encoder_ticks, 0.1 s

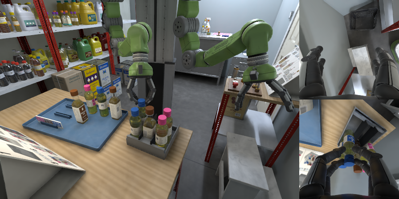R joints -38 -23 59 80 27 -113 -32, 459 49 162, 40 11 -91, -26 97 0, 13, tips 18 -15 146, 18 14 146, -18 19 145, -18 -19 145. L joints 40 -6 25 107 136 126 154, 422 485 172, 33 27 -91, -45 -80 -40, 126, tips 18 74 147, 18 -74 147, -18 -74 147, -18 74 147. Torso joints 818. Base. Camera 942 193 472, -83 -19 -52, -22 98 -1
1611,1781,2719,2956,2358,766,1682,13,18,-15,146,18,14,146,-18,19,145,-18,-19,145,2506,1978,2333,3271,3591,3487,3799,126,18,74,147,18,-74,147,-18,-74,147,-18,74,147,818,0,0,2048

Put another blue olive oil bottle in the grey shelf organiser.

1610,1780,2702,2956,2344,793,1672,13,18,-15,147,18,14,147,-18,6,140,-18,-7,140,2507,1978,2333,3271,3591,3487,3799,126,18,74,147,18,-74,147,-18,-74,147,-18,74,147,818,0,0,2048
